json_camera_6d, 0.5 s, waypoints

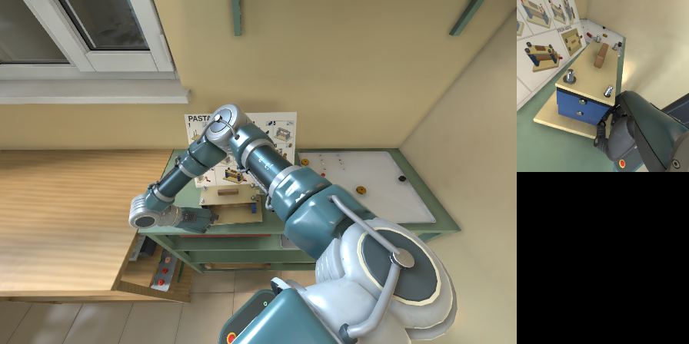R -189 176 639, 4 41 91, 100 4 -6, 3, tips 18 33 107, 19 58 109, 6 44 65, -10 42 58, -21 40 53. Base. Head -39 50. Camera 619, 0 -64 -77
{"arm": {"position": [-0.189, 0.176, 0.639], "rotation": [0.061, -0.910, 0.411, 0.997, 0.041, -0.059], "gripper": 0.003, "thumb": [0.018, 0.033, 0.107], "index": [0.019, 0.058, 0.109], "middle": [0.006, 0.044, 0.065], "ring": [-0.010, 0.042, 0.058], "little": [-0.021, 0.040, 0.053]}, "base": [0.000, 0.000, 0.000], "head": [-0.680, 0.874]}

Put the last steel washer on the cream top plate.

{"arm": {"position": [-0.192, 0.115, 0.560], "rotation": [0.229, -0.892, 0.389, 0.970, 0.176, -0.165], "gripper": 0.000, "thumb": [0.018, 0.037, 0.105], "index": [0.019, 0.052, 0.106], "middle": [0.006, 0.045, 0.065], "ring": [-0.011, 0.042, 0.058], "little": [-0.021, 0.041, 0.052]}, "base": [0.000, 0.000, 0.000], "head": [-0.679, 0.874]}
